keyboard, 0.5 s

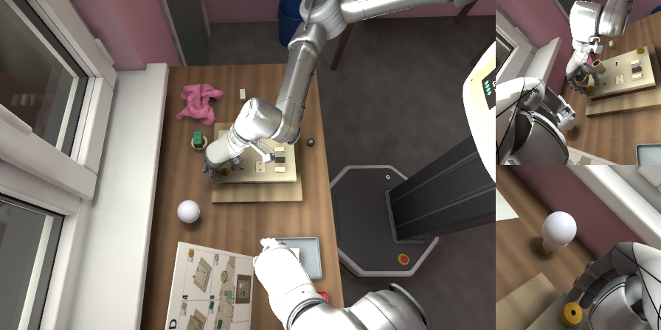R -86 782 298, 1 100 0, -95 1 -31, 33, tips 15 26 134, 25 75 135, 7 76 135, -11 44 71. L 47 582 22, 0 100 0, 51 -1 -86, 73, tips 9 10 133, 16 -111 135, 7 -47 80, -11 -43 71. Base. Camera 871, -3 93 37, 100 3 0

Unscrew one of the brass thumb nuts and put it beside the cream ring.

R> d1 f2 s2 e50 x12 thumb 1 6 1 index 0 -9 0 middle 0 -9 0 L> x1
